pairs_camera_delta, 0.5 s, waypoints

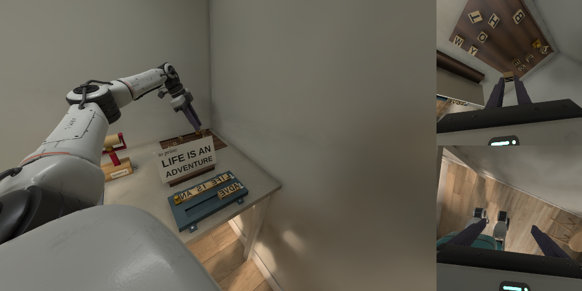R 272 230 63, 0 83 55, 70 40 -59, 128. L -100 -97 714, 41 73 55, 12 -64 76, 27. Base. Head 45 34. Camera 453, 0 -83 -56

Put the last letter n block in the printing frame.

R: position x=+0 y=+0 z=+0 | L: position x=+29 y=+5 z=-119 rotation rx=-2.4 ry=+34.2 rz=+23.9 grip=-27 | base forward=+0 left=+0 turn_left=+0.0 | head pan=-0.1 tilt=+0.0
